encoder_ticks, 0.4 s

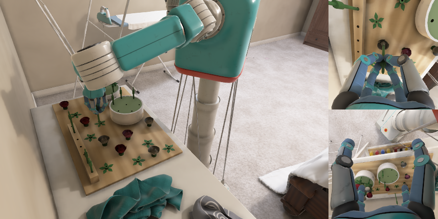R joints 84 30 -73 136 87 -90 32, 222 -63 343, 0 1 -100, 0 100 1, 126, tips 0 -73 123, 72 0 123, 0 72 123, -72 0 123. L joints 45 72 -66 112 -108 72 -18, 377 354 186, 0 1 -100, 34 -94 -1, 7, tips 0 10 123, 10 0 123, 0 -10 123, -10 0 123. Torso joints 633. Base. Camera -129 948 723, 28 -77 -58, -93 -37 4
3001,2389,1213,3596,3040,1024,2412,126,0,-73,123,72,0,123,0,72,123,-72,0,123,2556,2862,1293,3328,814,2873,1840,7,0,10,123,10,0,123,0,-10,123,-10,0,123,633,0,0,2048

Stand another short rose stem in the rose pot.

3001,2390,1213,3596,3040,1024,2412,126,0,-73,123,72,0,123,0,72,123,-72,0,123,2613,2705,1278,3344,774,2966,1995,0,0,-1,117,-6,0,114,0,7,113,5,0,114,633,0,0,2048
